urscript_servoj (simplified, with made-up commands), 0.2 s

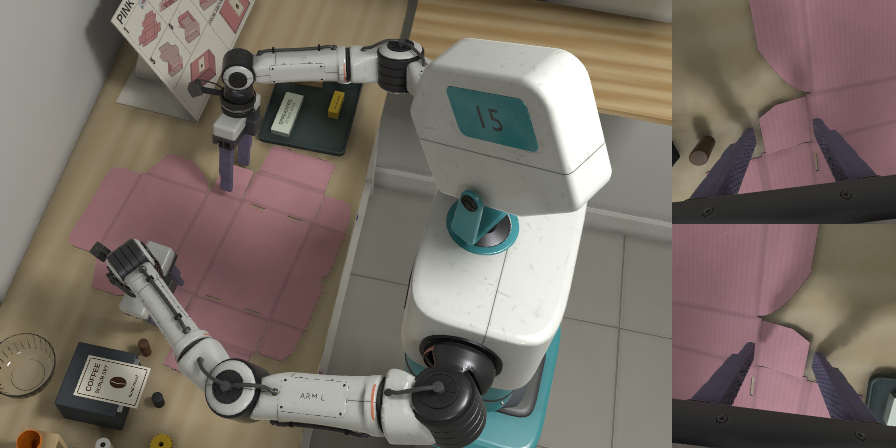R joints 65 37 -66 60 81 -82 21, 578 -271 850, 1 23 -97, -4 -97 -23, 77. L joints 70 9 -72 47 77 -79 32, 592 50 850, -1 -23 -97, -4 -97 23, 76. Torso joints 405. Base. Camera 83 718 2399, 14 -51 -85, -95 -30 2
right: servoj([1.1262, 0.6448, -1.1492, 1.0528, 1.4123, -1.4293, 0.3656])
right: rq_move(103)
left: servoj([1.2139, 0.1570, -1.2551, 0.8282, 1.3410, -1.3858, 0.5591])
left: rq_move(103)
set_torso([0.405])
set_base([0.000, 0.000, 0.0000])

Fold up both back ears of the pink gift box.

right: servoj([1.1106, 0.6524, -1.1358, 1.0432, 1.4288, -1.4123, 0.3389])
left: servoj([1.2001, 0.1671, -1.2439, 0.8289, 1.3503, -1.3703, 0.5415])
set_base([0.000, 0.000, 0.0001])
